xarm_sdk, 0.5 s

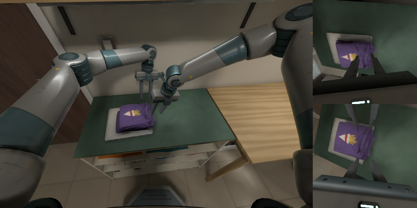R 540 -1 151, 7 28 -96, 31 -92 -25, 45. L 664 70 151, -24 11 -96, 34 -92 -19, 43. Base. Head 0 48. Camera 136 0 667, 67 0 -75, 0 -100 0
right.set_servo_cartesian([539.6, -0.7, 151.5, -165.5, -8.8, 16.6])
right.set_gripper_position(296)
left.set_servo_cartesian([664.1, 70.1, 151.3, -168.9, 10.7, 22.5])
left.set_gripper_position(287)
base.move(0.0, 0.0, 0.0)
head.move(0.1, 48.0)

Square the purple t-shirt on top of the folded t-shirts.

right.set_servo_cartesian([541.3, -1.0, 151.2, -167.8, -9.1, 27.9])
right.set_gripper_position(322)
left.set_servo_cartesian([649.4, 115.9, 151.6, -175.1, 15.1, 35.8])
left.set_gripper_position(314)
base.move(0.1, 0.0, 0.0)
head.move(0.2, 47.9)
